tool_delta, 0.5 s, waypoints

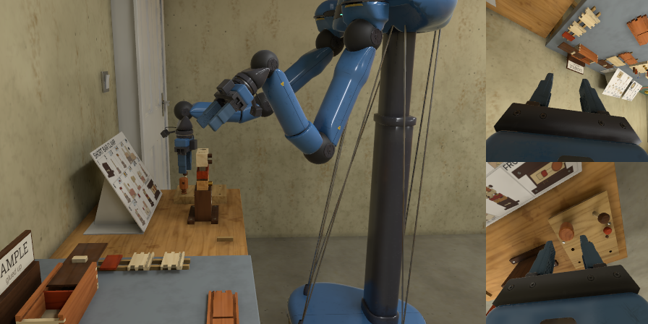R -224 408 1646, -1 100 0, 21 0 98, 49. L -87 154 1098, -65 64 -41, 53 -1 -85, 52. Base. Camera 540, 0 23 97, 100 0 0

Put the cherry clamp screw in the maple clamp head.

R509500507500500501500 L500500500 B500500500
